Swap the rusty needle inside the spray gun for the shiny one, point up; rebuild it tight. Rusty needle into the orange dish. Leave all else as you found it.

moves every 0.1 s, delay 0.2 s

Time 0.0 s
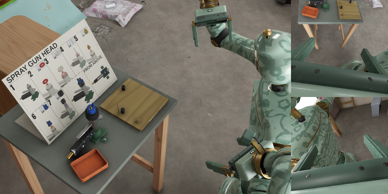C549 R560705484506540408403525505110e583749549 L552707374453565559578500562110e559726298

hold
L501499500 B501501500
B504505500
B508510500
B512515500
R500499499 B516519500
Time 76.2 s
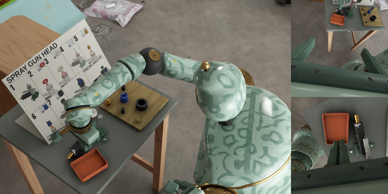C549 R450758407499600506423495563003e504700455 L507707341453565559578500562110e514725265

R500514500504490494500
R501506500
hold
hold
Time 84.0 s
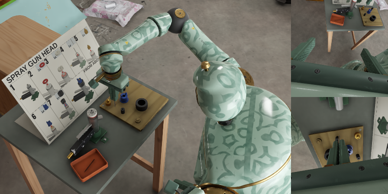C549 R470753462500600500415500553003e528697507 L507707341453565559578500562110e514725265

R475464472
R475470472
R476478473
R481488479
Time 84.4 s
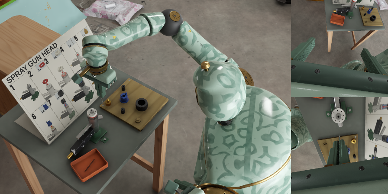C549 R460736450501600501415500553003e521688492 L507707341453565559578500562110e514725265

R487498486
R494506494
R498510498
R500507500
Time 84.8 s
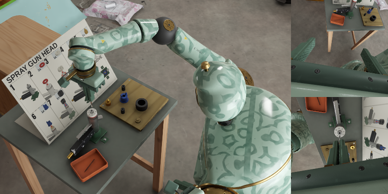C549 R452733442501600501415500553003e515686478 L507707341453565559578500562110e514725265

hold
hold
hold
R500500500
R500501500
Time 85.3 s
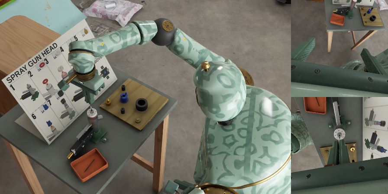C549 R452735442500600501415500553003e514688479 L507707341453565559578500562110e514725265

R500502500
R501503500
R501503500
R501502500
R500501500
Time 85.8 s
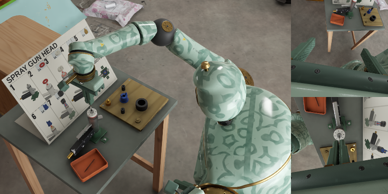C549 R452736442500600501415500553003e514689479 L507707341453565559578500562110e514725265

hold
hold
R501507500
R501513500
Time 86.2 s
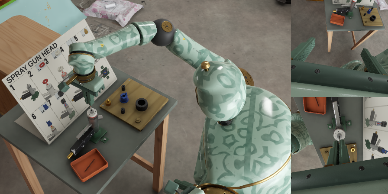C549 R452737442500600501415500553003e514689479 L507707341453565559578500562110e514725265

R500516500
R500517500
R500517501
R500516501
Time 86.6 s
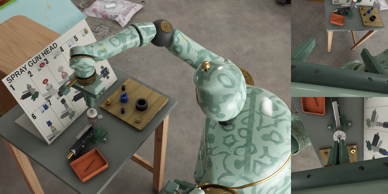C549 R452741441500600501415500553003e513691480 L507707341453565559578500562110e514725265

R500514500
R500511500
hold
hold
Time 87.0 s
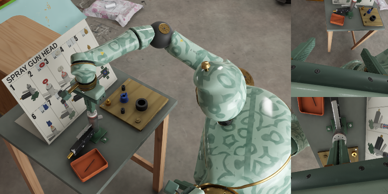C549 R452747441500600500415500553003e512694482 L507707341453565559578500562110e514725265

hold
R500504501
R500501501500500500517
R500500501
hold
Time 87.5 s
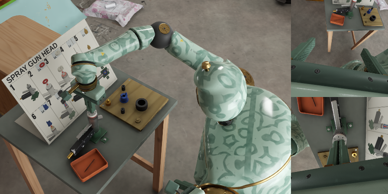C549 R452747441500600500415500553003e512694482 L507707341453565559578500562110e514725265

hold
R501497499
R501490500
R501482501500499500500
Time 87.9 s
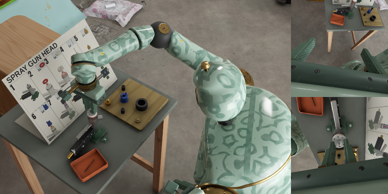C549 R452747442500600501415500553020e512694482 L507707341453565559578500562110e514725265

R502480503500494500500
R503484508500489500500
R505491517500486500500
R508497524500485500522
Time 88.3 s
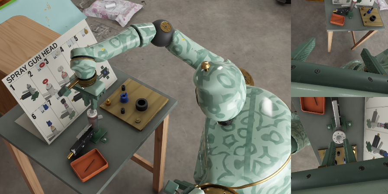C549 R452741442500600501413500549020e513691481 L507707341453565559578500562110e514725265

R509504528500484500500
R509508529500483500500
R509512528500483499500
R509514527500483499500
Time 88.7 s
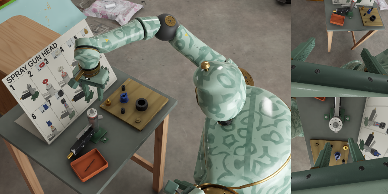C549 R455740452500600500404500529042e518690488 L507707341453565559578500562110e514725265

R508517526500483500500
R508518525501483500500
R507520523501483500500
R507522522500483500500
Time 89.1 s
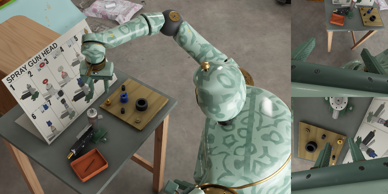C549 R458746464500600500400500503042e522693498 L507707341453565559578500562110e514725265

R506524519500483500500
R505526517500483500500
R504528513500484500500
R504529509500485500500
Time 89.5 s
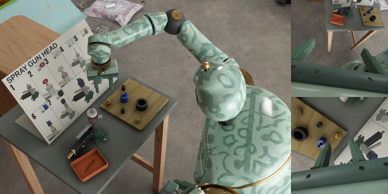C549 R461756473500600500403500477042e526697505 L507707341453565559578500562110e514725265

R502524504500485500500
R501518501500483500500
R500510500500469500500
R500503500500457500500
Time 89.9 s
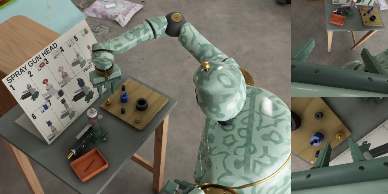C549 R462768477501600500411501454042e527703509 L507707341453565559578500562110e514725265

R500499500500469500500
hold
hold
hold
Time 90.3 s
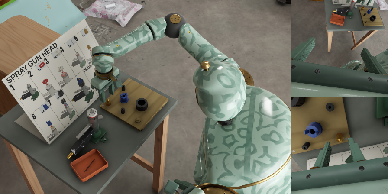C549 R462770477501600500442501419042e526704508 L507707341453565559578500562110e514725265

R501508499
R501516499
R501519500
R500517500500500501500
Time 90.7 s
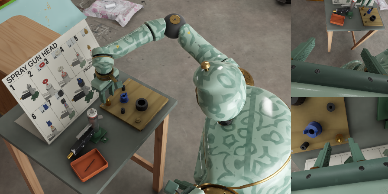C549 R462773477501600501443501418042e526705508 L507707341453565559578500562110e514725265

R500512500
R501507500
R501503500
hold
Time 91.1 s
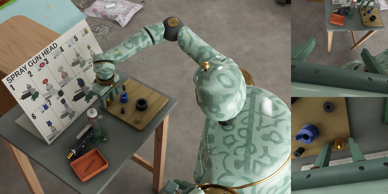C549 R462779477500600500443501418042e525708509 L507707341453565559578500562110e514725265

hold
R500500500500500500469
hold
hold
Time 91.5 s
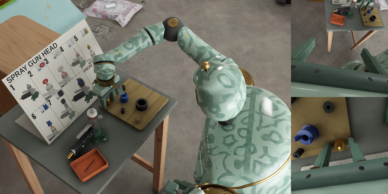C549 R462780477500600500443500418037e525709509 L507707341453565559578500562110e514725265

hold
R501494500500499500500
R501484499
R500472498500497500500
R500461496500495500500
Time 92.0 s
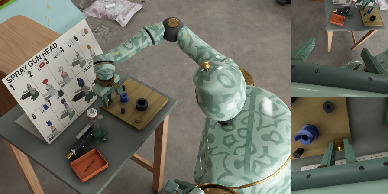C549 R462779477500600501443501418021e526709509 L507707341453565559578500562110e514725265

R498454493500494500500
R497452488500493500500
R496455483500492499500
R494460478500492499500
